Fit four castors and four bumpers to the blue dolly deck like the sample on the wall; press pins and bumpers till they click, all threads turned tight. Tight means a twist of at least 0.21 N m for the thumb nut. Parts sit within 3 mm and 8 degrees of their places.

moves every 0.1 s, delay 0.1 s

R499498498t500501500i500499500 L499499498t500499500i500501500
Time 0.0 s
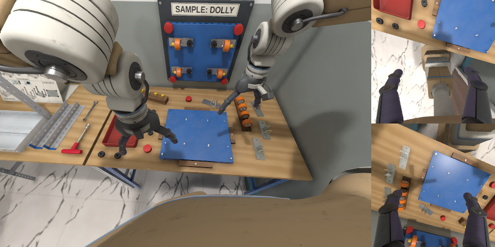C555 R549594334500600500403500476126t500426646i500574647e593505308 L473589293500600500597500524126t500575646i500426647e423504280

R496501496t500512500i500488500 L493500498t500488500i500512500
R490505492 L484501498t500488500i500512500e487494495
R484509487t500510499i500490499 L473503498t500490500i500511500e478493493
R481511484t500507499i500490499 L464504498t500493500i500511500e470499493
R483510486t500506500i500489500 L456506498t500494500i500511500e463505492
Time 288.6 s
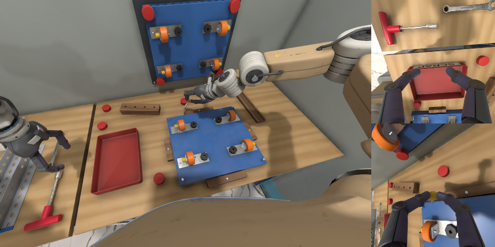C555 R507611361448574543581559497009t500487644i500513645e593537316 L401603291500600500479500598053t500535646i500465646e371514251

R544499496474515509500
R544499496474516508500
R543499497475516506500
R544499496475516505500
R545499496474516503500e508494495
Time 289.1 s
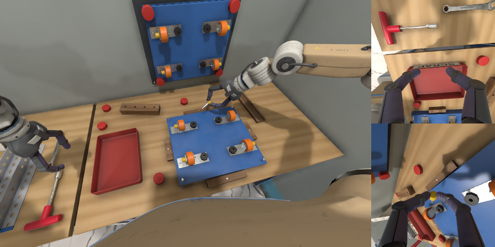C555 R531611359444580522562558447009t500487644i500513645e609537308 L401603291500600500479500598053t500535646i500465646e371514251

R546499496474516502500
R547498496476515501500
R550499495476515500500
R547499496479514499500
R544502496481512499500
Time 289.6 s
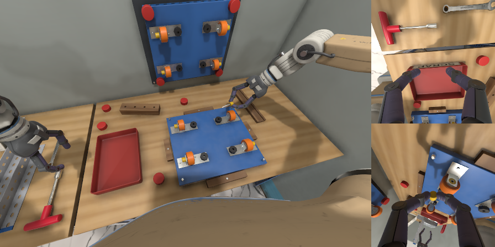C555 R553611357443582502541531414009t500487644i500513645e613535305 L401603291500600500479500598053t500535646i500465646e371514251

R537509495485509498500
R532516495487507498500
R519522495492504498500
R508525496496502498500
R498518495
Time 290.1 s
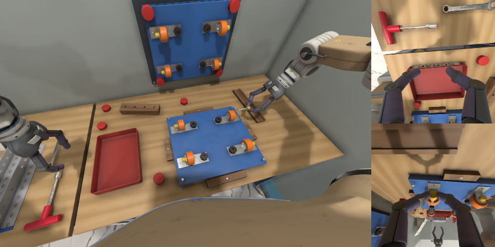C555 R574617354443581488523502403009t500487644i500513645e606537309 L401603291500600500479500598053t500535646i500465646e371514251

R493508496
R494502497
hold
R499498499500501500500
hold
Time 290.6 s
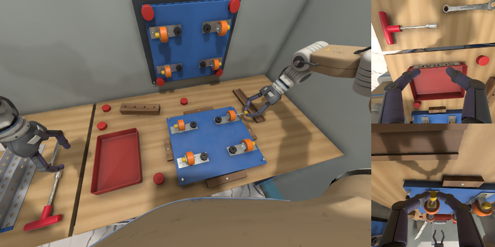C555 R573624353444582487523500403009t500487644i500513645e605540310 L401603291500600500479500598053t500535646i500465646e371514251

hold
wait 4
R498498497
hold
hold
hold
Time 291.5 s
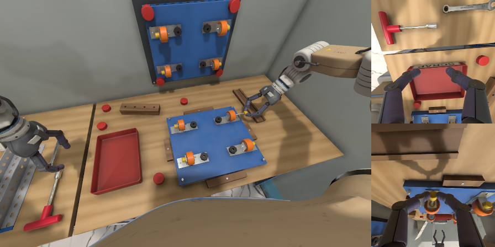C555 R573624353444582487522500402009t500487644i500513645e606540309 L401603291500600500479500598053t500535646i500465646e371514251

R497498498500498500500
R495498498
R495499498501498500500
R495499498
R496498497500500500500
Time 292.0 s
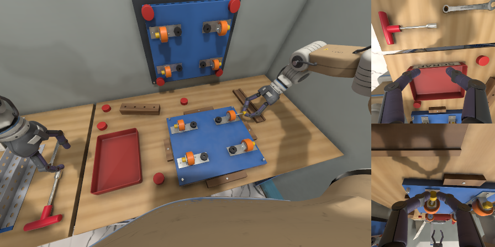C555 R571624353444582486525500403009t500487644i500513645e605540310 L401603291500600500479500598053t500535646i500465646e371514251

R496498497
R495498497
R495498498
hold
R499499498
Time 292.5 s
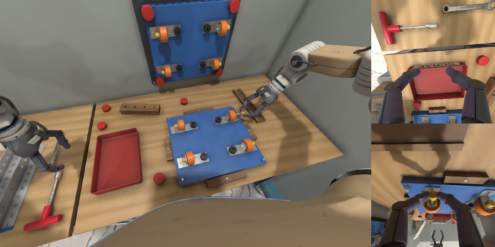C555 R569623353444582486524500403009t500487644i500513645e606540310 L401603291500600500479500598053t500535646i500465646e371514251

hold
Rt500537474i500448451
R499498498
R495498497
R491498496
R489498496
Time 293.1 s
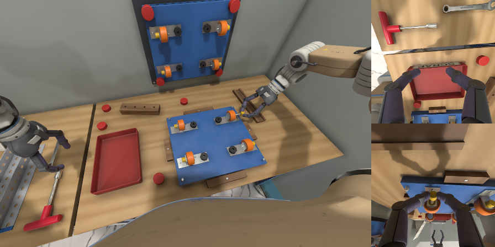C555 R568624352444582486524500403009t500487644i500513645e606540309 L401603291500600500479500598053t500535646i500465646e371514251

R488498496
R486498495
R486498495
R485498495
R484498494
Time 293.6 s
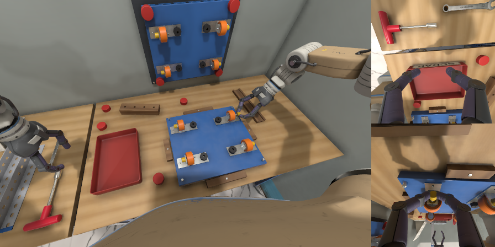C555 R563624351445582486524500403009t500487644i500513645e606541309 L401603291499600500479500598053t500535646i500465646e370514251

R485498494
R487498495
R489498495
R489498495
R491498496
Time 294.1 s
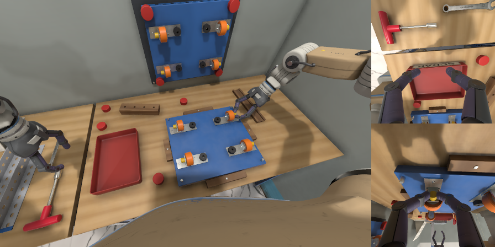C555 R559624350445582486524500403009t500487644i500513645e607541308 L400603291499600500479500598053t500535646i500465646e370514250

R492498496
hold
hold
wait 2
R491498495
R489498495
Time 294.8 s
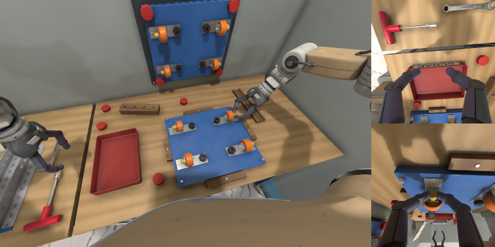C555 R558624350445582487524500403009t500487644i500513645e607541308 L400603291499600500479500598053t500535646i500465646e370514250

R489498495t500538473i500448453
hold
hold
hold
hold
R494498496t500521489i500468482
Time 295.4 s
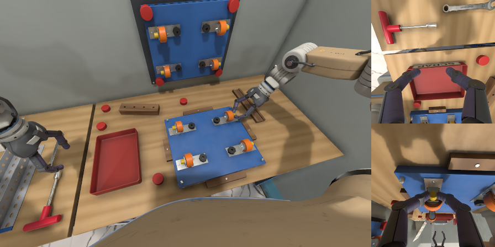C555 R557624350445583487523500403009t500487644i500513645e606541308 L400603291499600500479500598053t500535646i500465646e369514250

R498498497t500501500i500499500
R499498498t500498500i500502500
R499496498t500497500i500504500
R503489499500501500500t500489500i500511500
R506480501500503499500t500478501i500520501
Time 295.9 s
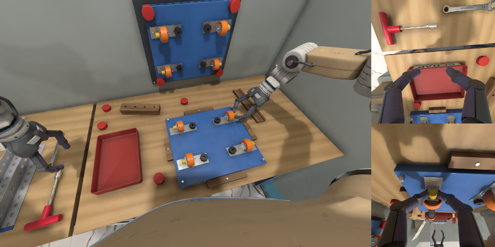C555 R559623350445582486524500403017t500483644i500516645e607541309 L401603291500600500479500598053t500535646i500465646e371514251

R497472506499508497500t500484501i500517501
R483469511498513495500t500492501i500510501
R465475518497520493500
R451485523497526491500i500501500 L499499499
R444493524497532491500
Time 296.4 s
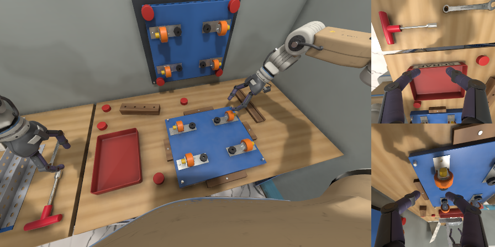C555 R550610358450586496499496400052t500465646i500534647e607536309 L401603291500600500479500598053t500535646i500465646e371514251

R443496525498535492500e459499520
R443498525500537493500e451499521
R443498525502538495500e445500518
R446498523502536497500
R452499521503531499500
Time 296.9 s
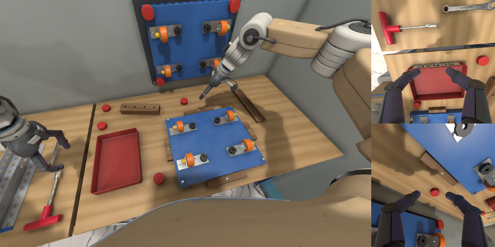C555 R520609372467592522439497421053t500465646i500534647e584535319 L401603291500600500479500598053t500535646i500465646e371514251

R456503519504526500500
R463508517503521500500
R470516514503518500500
R478523510503514501500
R487527506503509501500
